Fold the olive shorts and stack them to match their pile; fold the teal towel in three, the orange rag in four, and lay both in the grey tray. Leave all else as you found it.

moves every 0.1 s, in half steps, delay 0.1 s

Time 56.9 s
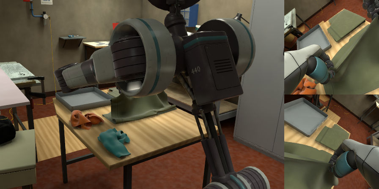C519 R518617696518595473447532578000t521554651i528571655m506567653e621557628 L479629652518595474553468422000t522447650i530430654m506433652e425581545

R481540532496500496500 L487526526494500497500
R483540530496500496500 L488524523
R483540528496500496500 L488526521498500498500
R485536526498500496500 L488524519496500496500
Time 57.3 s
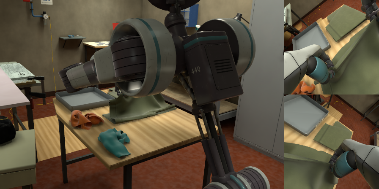C519 R515626702521593469447537576000t521554651i528571655m506567653e611561631 L476634657520593470552463423000t522447650i530430654m506433652e429581548

R486534524498500496500 L490522517496500496500e513496511
R490532521 L492520515498500498500
R492528515498500498500 L493518513498500500500
R495516509 L497510506
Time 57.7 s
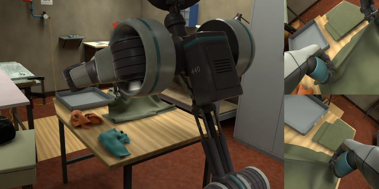C519 R512633707523591466448540575000t521554651i528571655m506567653e602564632 L474639660522592466551460424000t522447650i530430654m506433652e432581550

hold
hold
hold
hold
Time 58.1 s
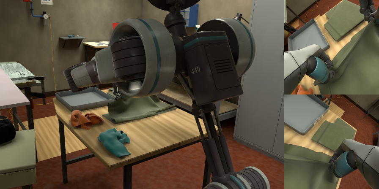C519 R512634707523591466448541575000t521554651i528571655m506567653e599564632 L474640661522591466552460424000t522447650i530430654m506433652e433581551

hold
R505490491502500502500 L503494494502500500500
R512476481504500502500e538484496 L508486485504500502500
R517464474506500503500 L514478478504500504500
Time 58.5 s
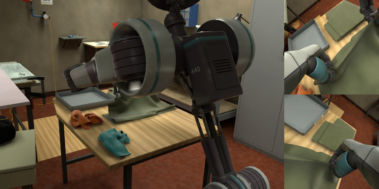C519 R512633706522592467448540576000t521554651i528571655m506567653e601564632 L474639660522592467552460424000t522447650i530430654m506433652e433581550

R517460470504500504500 L518476476504500504500
R520464466505500506500 L517478472504500504500
R520462464505500506500 L517478472506500503500
R524460459505500506500 L519476470507500505500
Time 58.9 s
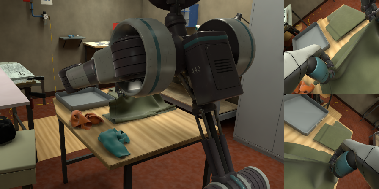C519 R516625700520594472447534578000t521554651i528571655m506567653e612561630 L477634655519594471553466422000t522447650i530430654m506433652e428582547

R526456457507500505500 L520474466507500505500
R529458453507500505500 L524474463507500505500e478494486
R531460450507500505500 L524474463507500505500
R531464450505500506500 L524476463505500506500
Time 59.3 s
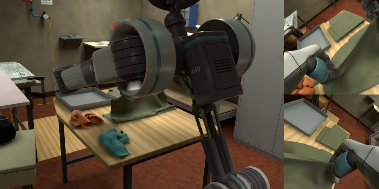C519 R521616691516596477446528579000t521554651i528571655m506567653e626557626 L482629648515596478554473421000t522447650i530430654m506433652e424582543

R533466450505500506500 L524478463504500504500
R533470448504500504500 L524480461504502504500
R532470446504500504500 L524480461504502504500
R532472446504500504500 L524482461504500504500
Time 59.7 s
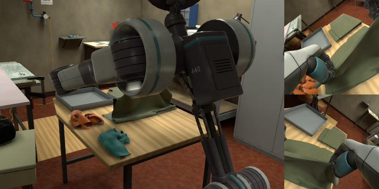C519 R528609680513598482445522581000t521554651i528571655m506567653e639554621 L486625640512598482555479419000t522447650i530430654m506433652e420582541

R533476448502500504500 L524484461502500504500e491496493
R531480450502500504500 L522486465502500502500e491494495
R531480454502500502500 L521486468502500502500
R530484457502500502500 L519490468502500502500
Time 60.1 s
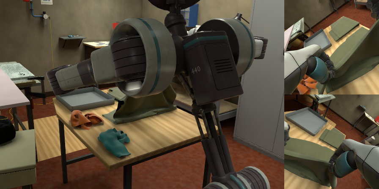C519 R535605669510599486444517581000t521554651i528571655m506567653e650551614 L491621632510598485555482419000t522447650i530430654m506433652e418581539

R526486459502500502500 L519490472502500504500
R524490463502500502500 L517492474502500504500
R519494472 L514494480
R504502496498500500500 L504504496
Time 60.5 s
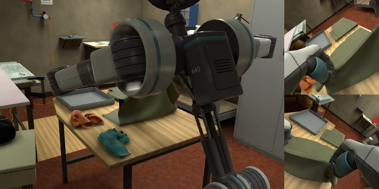C519 R540602661508599489444514582000t521554651i528571655m506567653e659549608 L495619627508599488556486418000t522447650i530430654m506433652e418582538

R486510522496500498500e480500516 L496512515496500496500
R474516539494500497500 L491520527493500495500
R471518545493500495500 L489520531493500495500
R471524547493500495500 L489522531494500497500
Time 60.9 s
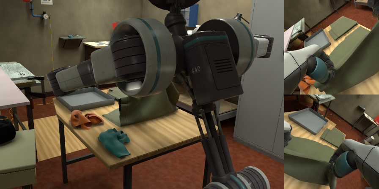C519 R537604666510598485444518581000t521554651i528571655m506567653e656549610 L494622629510598485555482419000t522447650i530430654m506433652e419583538

R469524550493500495500 L488522534494500497500e507498509
R467528550493500495500 L486526534493500495500
R467532552493500495500 L484528536493500495500
R468536554493500495500 L482532536493500495500
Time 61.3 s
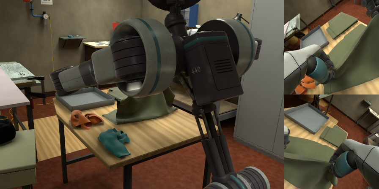C519 R531610676514597480445525580000t521554651i528571655m506567653e644553618 L492627636513597479555475420000t522447650i530430654m506433652e421583541

R468540554493500495500e437510531 L482532536493500495500
R468546554493500495500e435512529 L480534534493500495500
R468548554493500495500 L480536534493500495500
R469556552493500495500 L480540534493500495500
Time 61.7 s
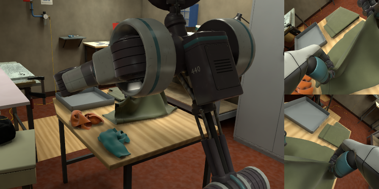C519 R524619687518595473446532578000t521554651i528571655m506567653e631556624 L488634644517595473553469421000t522447650i530430654m506433652e425585543

R469558552495500494500 L482540534493498495500
R471560547495502494500 L481538532493498495500
R473558545495502494500 L479538530493500495500
R476558539496500496500 L477536529493500495500
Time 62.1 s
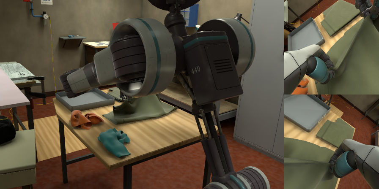C519 R518631697521592468448539576000t521554651i528571655m506567653e616561629 L484642651521592468552461424000t522447650i530430654m506433652e430586546

R476556535496498496500 L479534526496500496500e517498512
R477556531498500496500 L477530525498500496500
R475552525498500496500 L476528521498500498500
R476550519498500496500 L474526517496500498500
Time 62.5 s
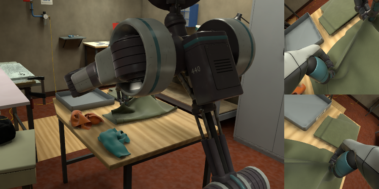C519 R513643704524590464449544574000t521554651i528571655m506567653e602566631 L479649656524590464550456425000t522447650i530430654m506433652e434587549

R478546516498500496500 L475524513496500498500
R481542514498500498500 L477520513498500498500
R483536510498500498500 L481518510498500498500
R491522507 L488510505
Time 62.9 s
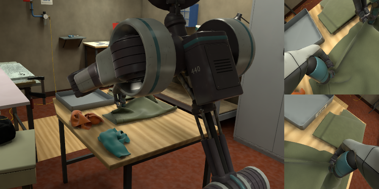C519 R509652707526588461450547573000t521554651i528571655m506567653e589571632 L475654659526588461549453427000t522447650i530430654m506433652e437587550

R496508502
hold
hold
L498500500
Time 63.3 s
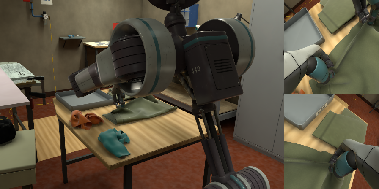C519 R508654708526588461450547573000t521554651i528571655m506567653e586572632 L474655659526588461549453427000t522447650i530430654m506433652e438587551

hold
hold
R496502502502500500500 L494500503502500500500
R494502503502500502500 L489500507502500502500
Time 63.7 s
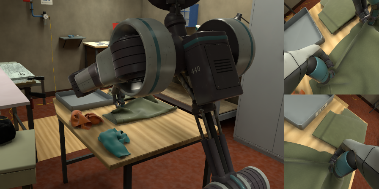C519 R508654708526588461450547573000t521554651i528571655m506567653e586572632 L473655660526588461550453427000t522447650i530430654m506433652e438587551

R492504503502500502500 L485502510504500502500
R490506503502500502500 L483504512504500502500
R488506503504500504500 L481504512504500502500
R488504503 L481502512502500504500
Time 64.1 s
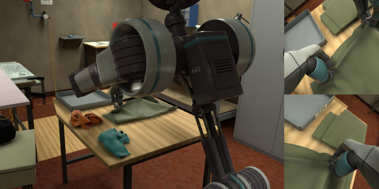C519 R506655709525589463450545574000t521554651i528571655m506567653e585572631 L470656662525589463550455426000t522447650i530430654m506433652e438587551

R492504503504500502500 L483502512502500504500
R492504503m501493497 L489502509504500502500t503478491
R496500502504500504500t503515494i501483494m501495498 L492500505504500502500t502485495i500514495m500502500
R498496502507500505500t501501499i502493497m500501500 L496498500506500503500t500499500i500505499m500497502
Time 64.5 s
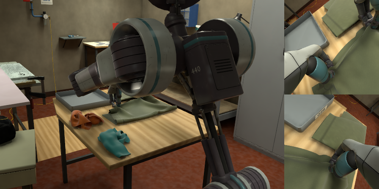C519 R504656710524591465449542575000t521554651i528571655m506567653e585573631 L467656664524591465551458425000t522447650i530429654m506433652e438586551

R500496500507500505500t500489502i502502499m500507501 L500496500507500505500t499511502i500497500m499493502
R500496500507500505500t499491503i501500500m500504502 L500496500507500505500t499510502i499499500m499495502
R498496500507500505500t500488503i500505501m500506502 L500496502507500505500t499513502i500494500m500494501
R500496502506500503500t500494501i500503501m500502501 L500496502506500503500t500505501i500497500m500498500e487496493
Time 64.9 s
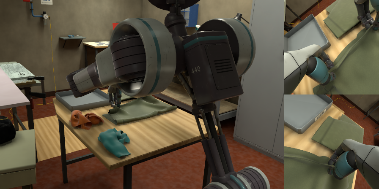C519 R504655710521593470448537577007t521545653i530572655m506573655e589573631 L466655664520593469552463423008t521456653i530428654m505427654e436587550

R500496502506500503500t500494500i500506500m500505500 L500496502506500503500t500505500i500495500m500495500
R500496500507500505500t500501499i500500499m500499499 L498496500507500505500t500501500i500499500m500498500
R500498500505500506500t500499500i500502500m500502500 L500498500507500505500t500504500i500496500m500495500
R500498500505500506500m500501500 L502496500506500503500t500502500i500498500m500498500
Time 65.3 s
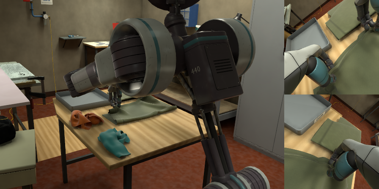C519 R503655710518595474446531579015t521540653i530576654m506575655e593573631 L466655665517595474553469421018t521461653i530423654m506423654e434587549

R500496500507500505500t500496500i500505500m500505500 L500496500506500503500t500505500i500495500m500495500
R500494502507500505500t500499500i500501500m500501500 L498496500506500503500t500502500i500498500m500499500
R499484506507500505500t500497500i500503500m500503500 L494486505507500505500t501504500i500496500m500496500
R499472512507500505500t500494500i500505500m500506500 L491476507507500505500t501506500i500493500m500494500
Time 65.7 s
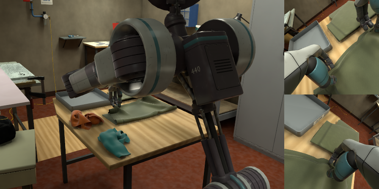C519 R503654711514597478445526580021t521537653i530579655m506579655e597573630 L466654665514597479554474420026t521465653i530419654m506419654e432587547

R502462516509500505500t500491500i500509500m500509500 L491468507506500503500t500507500m500493500
R508460517509500505500t500492500m500507500 L488466503507500505500
R514462515509500505500 L488466499507500505500t500502500
R520464516507500505500 L487466495506500503500e477484490
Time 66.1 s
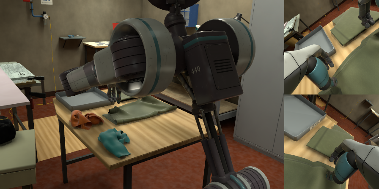C519 R504646714511598484445519581038t521529653i530587655m506587655e601571631 L463647667510598484555481419040t521472653i530412654m506412654e429585546

R526466517 L485468490506500503500e472484487
R532466517502500502500 L484466486504500504500
R540468520504500502500 L482468478502500502500
R545468521 L479468474502500502500
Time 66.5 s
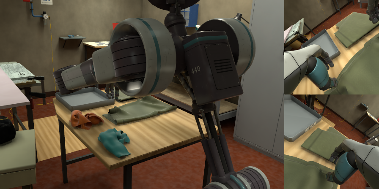C519 R510639718509599488444515582040t521528653i530588655m506588655e606568630 L460640664508599488556486418040t521472653i530412654m506411654e424582543

R551470521502500504500 L478472468502500502500
R554474518502500504500 L478474462502500502500
R560482518502500502500 L477478458502500502500
R560484516502500502500 L479480456502500502500e460492464
